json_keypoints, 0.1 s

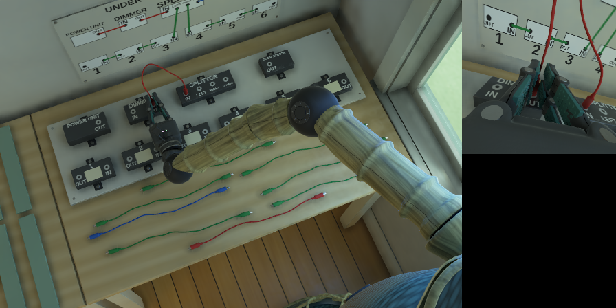R 962 99 80, 98 -18 -5, -18 -98 -1, 11. Camera 224 287 1571, 30 -19 -94, -53 -85 0
{"arm": {"points": [843.9, 120.0, 86.4, 964.6, 114.0, 80.0, 959.1, 83.5, 79.7]}}

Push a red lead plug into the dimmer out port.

{"arm": {"points": [844.7, 119.1, 76.7, 964.3, 107.7, 68.6, 960.6, 87.7, 68.5]}}
